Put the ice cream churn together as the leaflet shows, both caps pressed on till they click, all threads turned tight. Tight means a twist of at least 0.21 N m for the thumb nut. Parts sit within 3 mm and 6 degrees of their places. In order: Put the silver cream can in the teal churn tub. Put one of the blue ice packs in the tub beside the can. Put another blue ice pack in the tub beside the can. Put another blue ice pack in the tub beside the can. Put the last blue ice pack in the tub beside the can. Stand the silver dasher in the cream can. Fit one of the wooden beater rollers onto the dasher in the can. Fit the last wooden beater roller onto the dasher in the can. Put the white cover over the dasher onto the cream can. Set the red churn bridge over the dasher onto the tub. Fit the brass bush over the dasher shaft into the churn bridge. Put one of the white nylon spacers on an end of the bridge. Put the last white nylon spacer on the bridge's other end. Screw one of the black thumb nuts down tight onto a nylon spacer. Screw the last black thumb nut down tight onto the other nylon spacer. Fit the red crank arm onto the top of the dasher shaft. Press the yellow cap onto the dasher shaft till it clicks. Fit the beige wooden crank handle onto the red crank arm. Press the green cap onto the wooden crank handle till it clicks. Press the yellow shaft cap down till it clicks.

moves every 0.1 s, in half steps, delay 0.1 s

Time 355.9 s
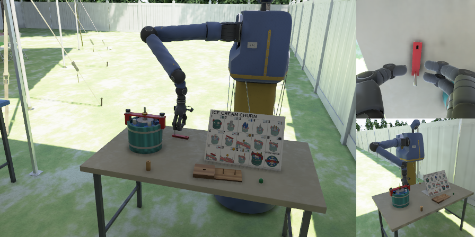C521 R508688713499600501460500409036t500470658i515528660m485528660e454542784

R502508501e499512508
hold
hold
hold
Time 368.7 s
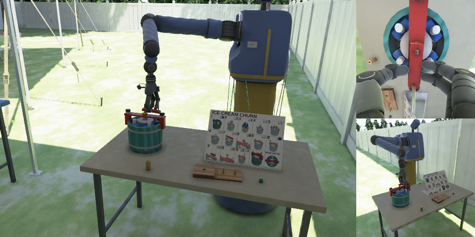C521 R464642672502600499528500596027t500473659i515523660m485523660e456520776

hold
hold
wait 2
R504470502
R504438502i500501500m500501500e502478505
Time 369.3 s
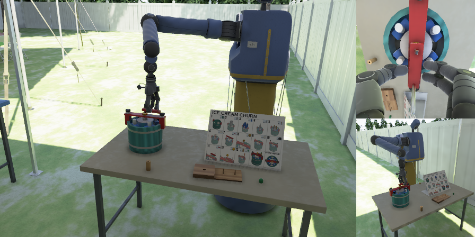C521 R464642672502600499528500596031t500472659i515526660m485526660e456520776

R507408503e503468508
R515396506e502470510
R540404513e501474512
R568426523e502476510
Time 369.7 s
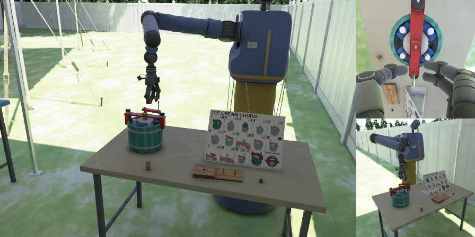C521 R465626673502600498528501596032t500472659i515527660m485527660e456514780

R590468533e505468509
R599504537503500499500e504480502
R603530539e501504494
R601542538503500499500e498518490
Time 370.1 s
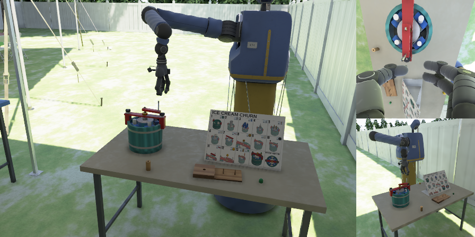C521 R482618678501600499528501596032t500472659i515527660m485527660e457508782

R601548538e500518485
R600548535e502516481
R594544535e503522479
R590542533e502530477
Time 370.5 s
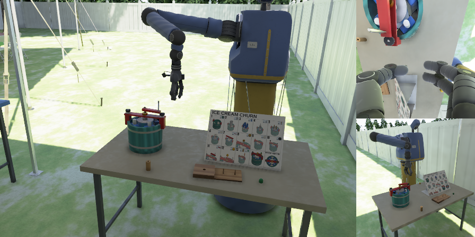C521 R502628686501600500528500596032t500472659i515527660m485527660e457511779

R590542533501500498500
R596544536
R598546536
R598546536503500499500e513516447
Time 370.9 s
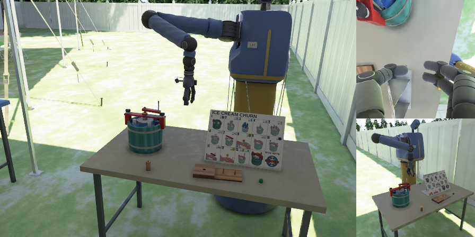C521 R521637693501600500528499596032t500472659i515527660m485527660e458515772

R598546535e520516435
R600546535e520522435
R600546535e523526432
R598546536
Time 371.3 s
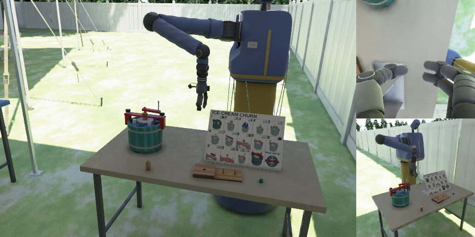C521 R542648700501600502528498596032t500472659i515527660m485527660e462519757

R598546536
R598546536
R598546536e549544412
R598546536e558542408
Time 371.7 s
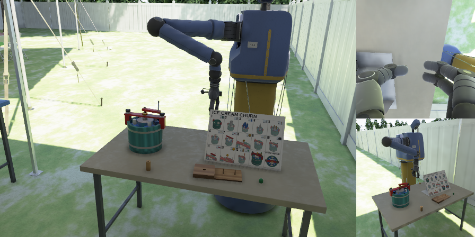C521 R562658707501600502528498596032t500472659i515527660m485527660e471526738

R600546535e563550406
R598546535503498499500
R598550536
R594552535
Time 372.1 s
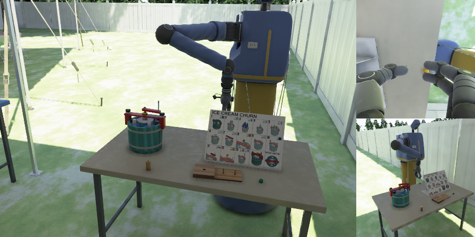C521 R583669715501600503528497596032t500472659i515527660m485527660e486536716

R588560532
R579568528e574578445
R556568522
R526556511
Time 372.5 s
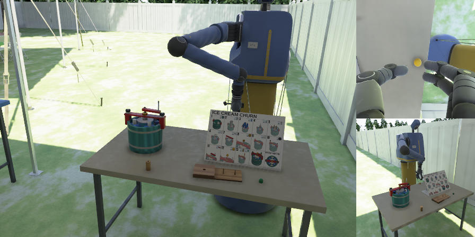C521 R601682721501600503528496596032t500472659i515527660m485527660e504552699

R507536505
R501516503
hold
hold
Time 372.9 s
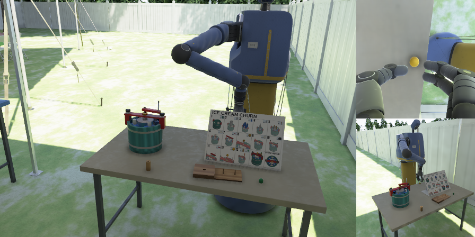C521 R604691723501600503528497596032t500472659i515527660m485527660e508560698

hold
hold
hold
hold
hold
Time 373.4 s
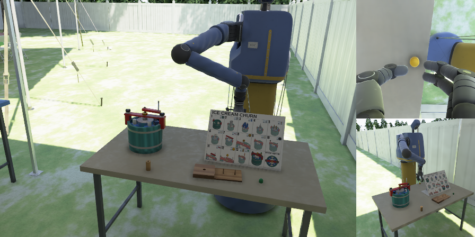C521 R604691722501600503528497596032t500472659i515527660m485527660e507560698

hold
R503500503
hold
R502498501
hold
R502498501
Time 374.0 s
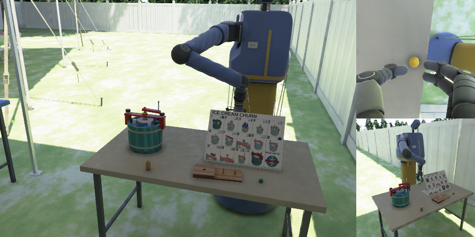C521 R604691723501600503528497596032t500472659i515527660m485527660e507561698

R501508498501502503500
R499522493
R499534493
R499536497
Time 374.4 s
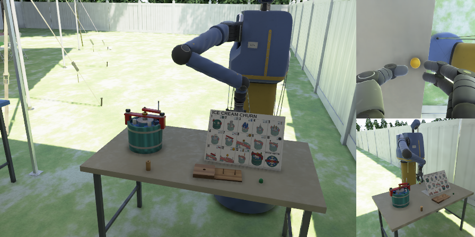C521 R604693722500600504529496596032t500472659i515527660m485527660e508562698

R500532500
R501524503
R501514503e495508507
Re494498504
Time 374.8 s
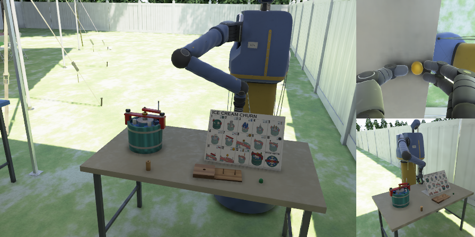C521 R604701721500600504529496596032t500472659i515527660m485527660e508567700

hold
Rt500502500i500498500m500498500
Rt500505500i500495500m500495500
Rt500505500m500495500
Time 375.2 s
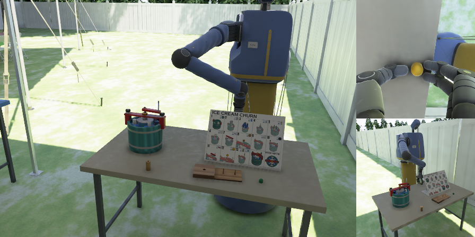C521 R604701721500600504529496596032t500472659i515526660m485527660e508567700

Ri500495500m500495500
Rt500502500i500495500m500495500
Rt500502500i500495500m500495500
Rt500503500i500495500m500495500
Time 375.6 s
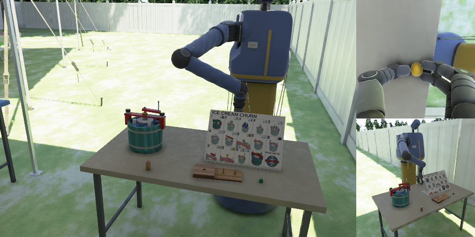C521 R604701721500600504529496596021t500477659i515520660m485520660e508567700

Rt500499500i500499500m500495500
Rt500501499i500499499m500499499
Rt500504497i500498498m500498498
Rt500505497i500497498m500498498
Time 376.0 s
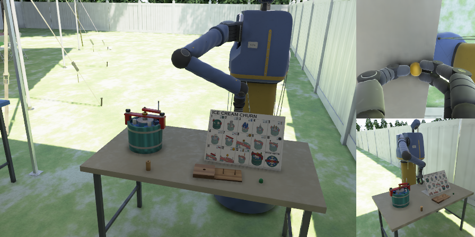C521 R604701721500600504529496596018t500477659i515518660m485517660e508567700

Rt500504498i500498499
Rt500504499i500496499m500496499
Rm500496498
hold
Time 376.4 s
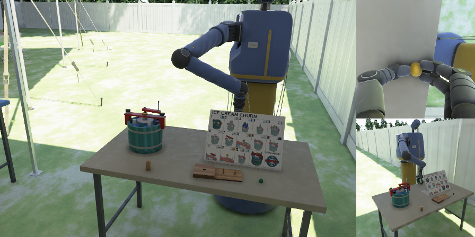C521 R604701721500600504529496596017t500478658i515518660m485517660e508567700

Rt500505498
R502480501i500496498
R502454501m500495498
R498424499
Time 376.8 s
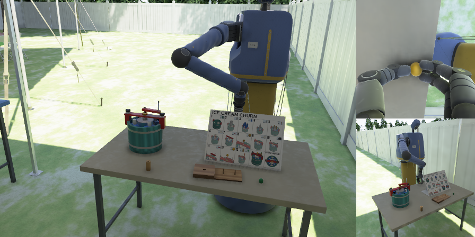C521 R604699721501600504529496596016t500479658i515518660m485517660e508566700

R491402496i500495498e479418497
R476396490t500506498e467406510
R460400487e450406530
R440412482e428412556
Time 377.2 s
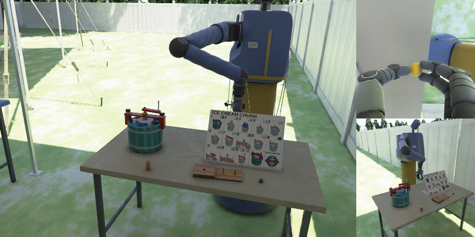C521 R600679720501600503529497596016t500479658i515518660m485517660e504551699

R427422477m500494497e413418573
R418434473
R411444469
R406450470
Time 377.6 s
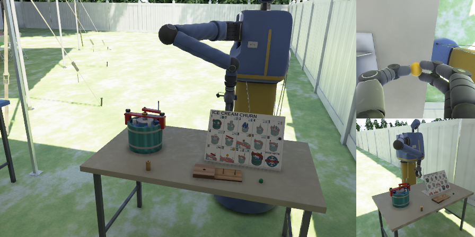C521 R584664715501600503528497596016t500479658i515518660m485517660e488534713

R404454469e425452607
R404456469e434456604
R406456470e442466603
R404454469e449470600
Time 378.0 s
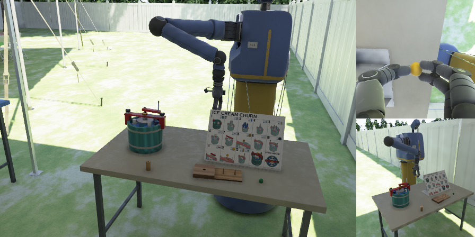C521 R563654708501600503528496596016t500479658i515518660m485517660e473523735

R404456469e456472594
R407454468
R406454470
R406456470
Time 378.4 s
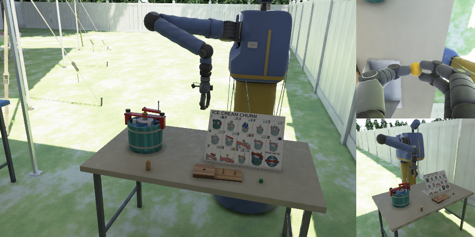C521 R542645701501600503528496596016t500479658i515518660m485517660e463517755

R404456469e479488567
R405456467e487486555
R406456470e490488548
R406454470501500503500
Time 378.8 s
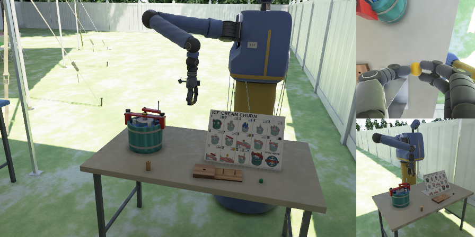C521 R521636694501600503528496596016t500479658i515518660m485517660e459514769

R405452467
R404454469
R404456469e496490524
R406456470e499486517
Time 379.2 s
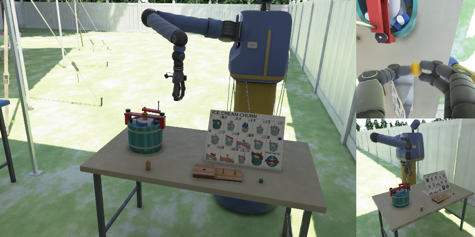C521 R500627687501600504528496596016t500479658i515518660m485517660e457513778

R407454468e500486511
R407454468
R405456467
R404470469
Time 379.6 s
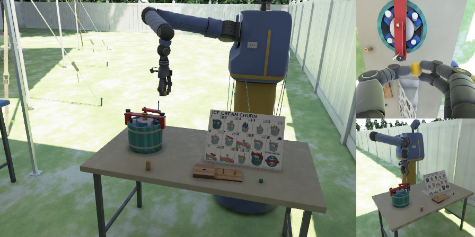C521 R480618681501600504528496596016t500479658i515518660m485517660e457510781

R401486467e505496478
R414520473e506504472
R435554478e503516473
R464570488
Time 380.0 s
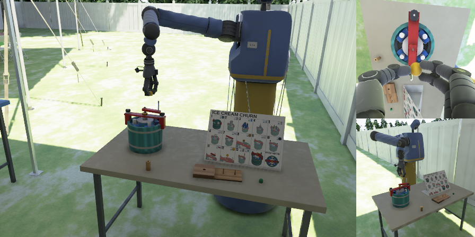C521 R460619674501600504528496596016t500479658i515518660m485517660e457508777

R485560495
R499538502
R505516502
hold
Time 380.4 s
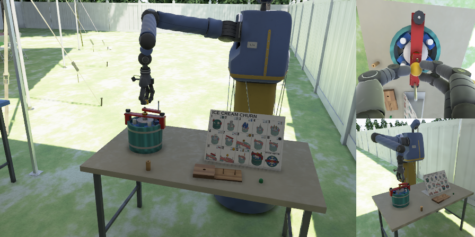C521 R456630673500600504528496596016t500479658i515518660m485517660e457513774

hold
hold
Rt500505498i500494497
hold
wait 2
